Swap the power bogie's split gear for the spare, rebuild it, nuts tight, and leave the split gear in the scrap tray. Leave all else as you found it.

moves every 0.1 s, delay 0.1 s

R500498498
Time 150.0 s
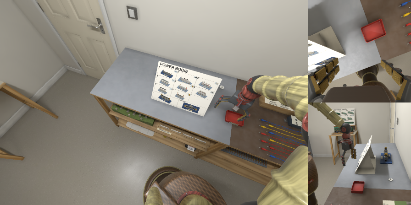C561 R615679331501600500574500433132e576544257

R497498493
R491497484
R484494471
R478492459
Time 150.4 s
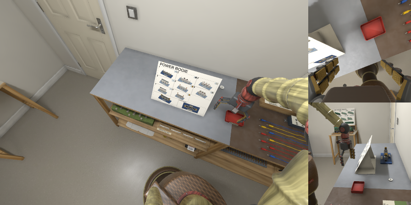C561 R612678327501600500574499433132e575543255

R475492452500500501500
R474494451
R476497454
R478500458
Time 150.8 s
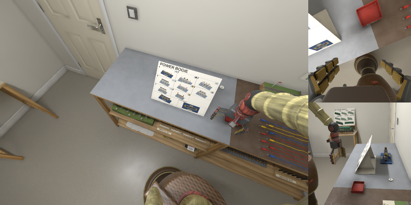C560 R603676308500600501574500433132e568536241

R483503467
R489506478
R495505489
hold
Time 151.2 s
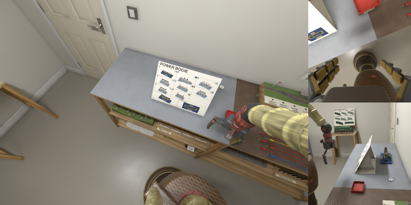C560 R597678297500600500574500433132e563533232

hold
hold
hold
hold
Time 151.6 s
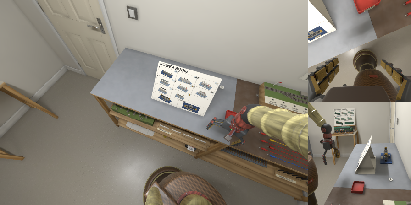C560 R596679296500600500574500433132e563533232

hold
R500498498
R500498497
hold
R500498498
hold
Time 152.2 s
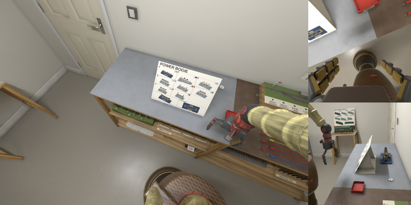C560 R596678296500600500574500433132e563533232

hold
B502507500
B506519500
B510532500
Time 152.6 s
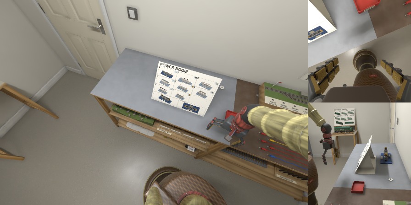C560 R596678297499600500574500433132e562534233

B513543500
B516552500
B518558500
B519561500
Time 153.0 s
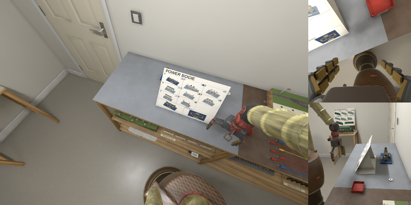C560 R596679296500600500574500433132e564534230

B518561500
B517558500
B515551500
B512541500
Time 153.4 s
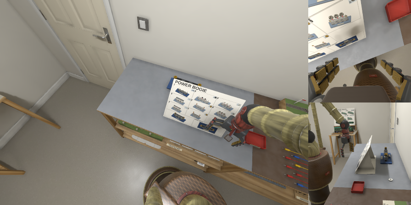C561 R596678296500600500574500433132e563533231

B509529500
B505516500
hold
hold
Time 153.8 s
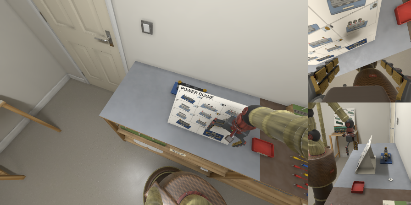C561 R597678294500600499574500433132e564533229

hold
hold
R499497501500501500460
R499487500500505500460
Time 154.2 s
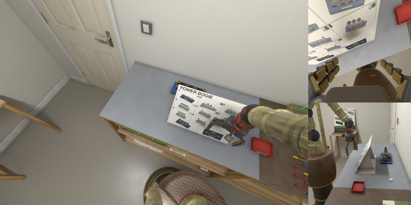C560 R596678296500600500574500433132e562533232

R500474498500510500460
R500459498500515499500
R500449498500520500500
R501443501500522500460
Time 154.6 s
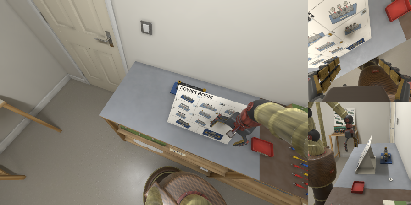C560 R596666295501600500562500421123e559531225

R502443504499523501460
R503445512499523501460
R505449521499523501460
R508457532499522500460
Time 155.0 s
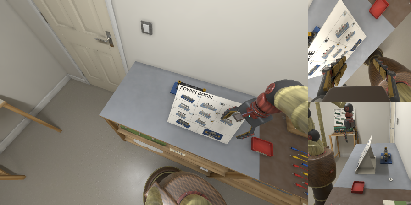C560 R597646298500600501536500407092e554527216

R510467541499522500460
R512479548500523501466
R512488552500523501500
R513494553500523500500
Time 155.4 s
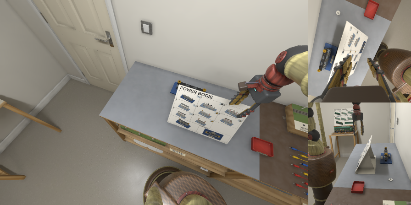C560 R601631317500600499500499400051e558528225

R513498553500523500500
R512501553501523500500
R511502554501523499500
R509506553501523499500
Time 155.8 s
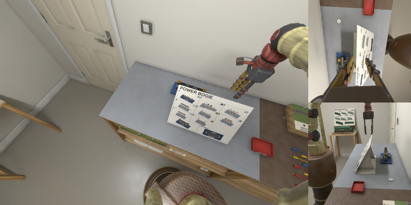C561 R606630340500600499467499406040e566533244

R505512553501523500500
R500519551501523500500
R495526547501523499500
R488533541502522499500
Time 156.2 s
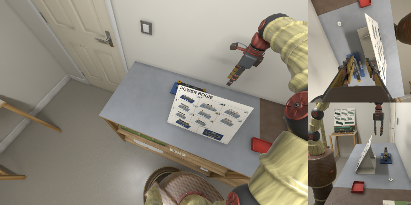C561 R607636362500600498438498422040e571543263

R484537535502522499500
R481541529501523500500
R480545525501523500500
R481549522501523500500
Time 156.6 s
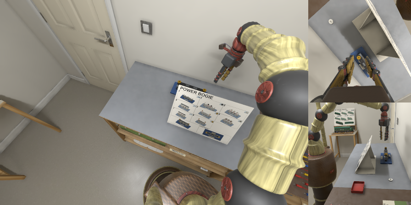C561 R602650375500600498418499443040e572554277

R484550518501523500500
R488548513501522500500
R492544508501519500500
R495535502501514500500
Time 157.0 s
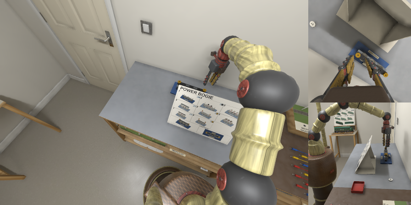C561 R594673383500600498403500476040e571564287

R498523500502510499500
R499509498
hold
R500499499500500500500
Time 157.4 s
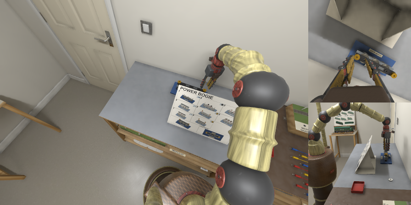C561 R593682384501600500401501487040e570568290

hold
hold
R500498498
hold
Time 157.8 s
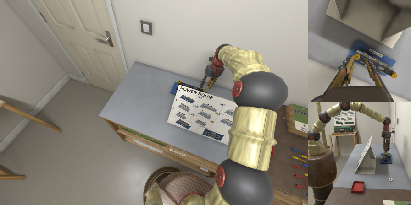C561 R594682384501600499401500487040e570569290

R503504498
R508517499501500500500
R509525499
R506522498
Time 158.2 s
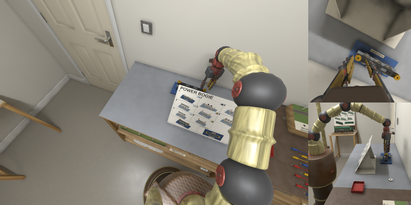C561 R596687385501600500401500487040e572570292

R502513499501500500477
R499505498
hold
hold
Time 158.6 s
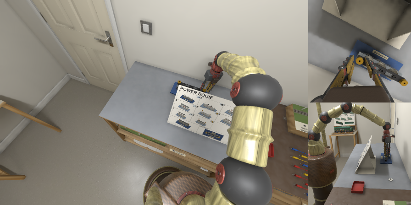C561 R596692384500600500401500487039e572573293

hold
R501499498500501500488
hold
R500499498500500500500
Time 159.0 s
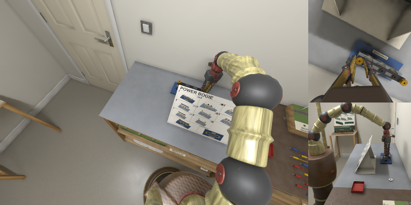C561 R596692384500600501401500488024e573573293

hold
hold
hold
hold
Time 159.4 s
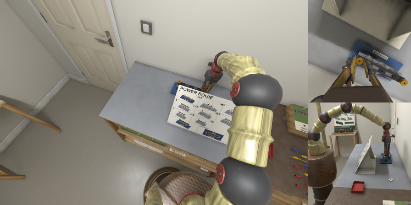C561 R596692384500600500401500488024e573573293

hold
R500499499500477500500
R499499499500453500500
R499499498500442500500
R499499498500442500500
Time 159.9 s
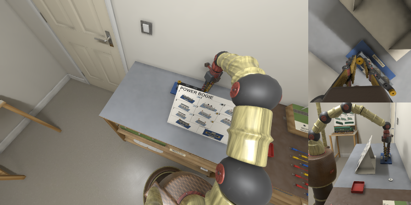C561 R596692385500600500415500448024e573574293

R499499498500442500500
R499499498500441500500
R499498498500441500500
R499498498500442500500
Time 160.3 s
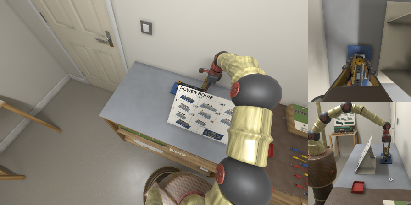C561 R596692384501600500472500404024e572574293

R500498498500442500500
R500498498500442501500
R500498498500442501500
R500498498500442500500
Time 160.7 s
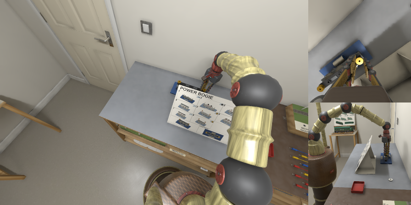C561 R596692384500600500561500421024e572573293

R500498498501442500500
R500498498501442500500
R500498499500442500500
R500498499500442501500
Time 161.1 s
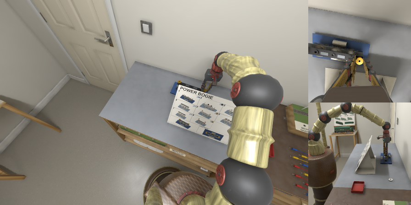C561 R596692384501600501600499493024e572573293

R500498499500442500500
R500498499500442500500
R500498499500442500500
R500498499500442500500
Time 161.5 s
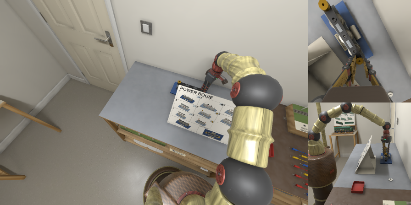C561 R596692384501600500571499570024e572573293

R500498499500442500500
R500498499500442500500
R499498499500442500500
R499498499500442500500
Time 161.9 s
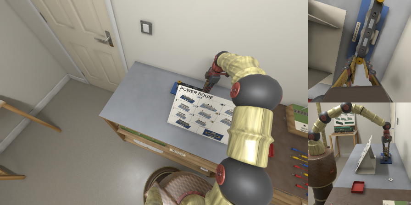C561 R597692384501600500506500600024e572574293

R499498499500442501500
R499498499500445501510
R499498499500464500509
R500498499501484500500
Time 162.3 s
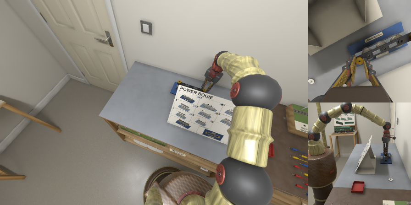C561 R596692384500600500425500567024e572574293

hold
R501498498
hold
hold
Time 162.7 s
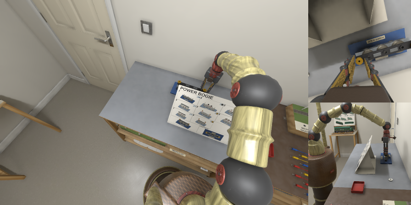C561 R596692384500600500421500561033e573574293

hold
hold
R500498498500523500500
R500498498499547500500
R500498498499557500500
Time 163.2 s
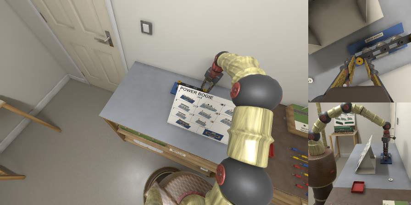C561 R596692384500600500429500570033e573574293

R500498499500558499500
R500498499500558499500
R500498498500558500500
R500498498500558500500
